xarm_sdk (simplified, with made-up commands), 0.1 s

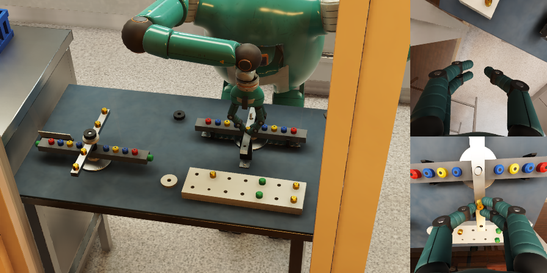R 451 15 97, 0 0 -100, 1 100 0, 6, tips 0 -12 145, 12 13 146, -12 9 145. L 555 296 151, 4 0 -100, -94 -34 -3, 19, tips 0 19 145, 12 -17 147, -12 -17 146. Base. Camera 1830 212 1303, -73 -17 -66, -19 98 -4
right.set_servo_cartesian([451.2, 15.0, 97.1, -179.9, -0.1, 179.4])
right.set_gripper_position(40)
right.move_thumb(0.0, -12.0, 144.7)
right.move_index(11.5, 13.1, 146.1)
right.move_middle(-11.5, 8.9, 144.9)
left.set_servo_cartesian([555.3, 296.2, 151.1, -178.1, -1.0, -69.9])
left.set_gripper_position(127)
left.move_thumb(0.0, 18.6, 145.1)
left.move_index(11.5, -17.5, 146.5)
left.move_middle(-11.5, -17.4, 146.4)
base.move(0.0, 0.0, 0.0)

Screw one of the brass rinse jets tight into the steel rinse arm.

right.set_servo_cartesian([450.2, 15.1, 98.3, -180.2, -0.1, 152.9])
right.set_gripper_position(0)
right.move_thumb(0.0, 0.2, 138.8)
right.move_index(11.5, 1.9, 142.1)
right.move_middle(-11.5, 1.6, 141.8)
left.set_servo_cartesian([555.2, 296.1, 151.2, -178.1, -1.0, -69.9])
left.set_gripper_position(128)
left.move_thumb(0.0, 18.4, 145.0)
left.move_index(11.5, -17.3, 146.6)
left.move_middle(-11.5, -17.2, 146.4)
